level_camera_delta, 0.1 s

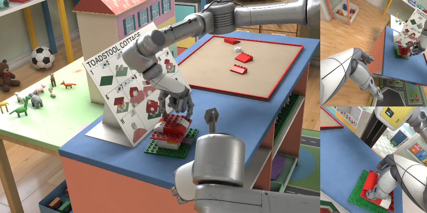R 10 646 1130, 0 100 -1, 93 0 -37, 39, tips 12 11 134, 17 84 135, 7 49 68, -11 46 60. L 70 540 682, 49 57 66, 84 -50 -19, 104, tips 9 10 133, 25 -112 135, 6 -113 135, -11 -113 131. Base. Camera 716, -3 48 88, 100 7 0

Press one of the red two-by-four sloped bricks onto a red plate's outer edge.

R500511501500500499485t502529495i503473494m500500500r500499501 L499500500500500500500 B500500500
